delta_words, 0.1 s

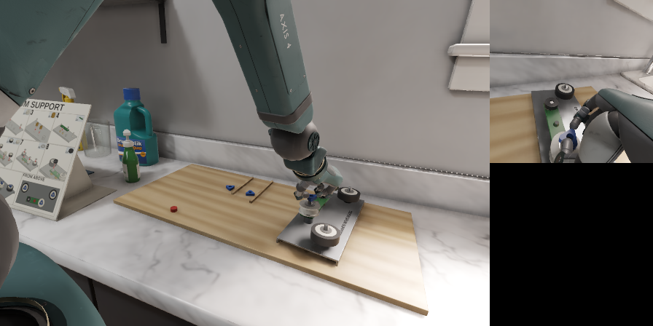R 165 278 547, -12 89 44, 96 0 26, 10, tips 18 29 107, 18 63 109, 6 45 63. Base. Camera 362, 1 34 94, 100 -3 0

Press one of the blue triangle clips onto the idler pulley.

R down 4 tipaway 0 close 10t499503498i501494497m500500500 B500500500
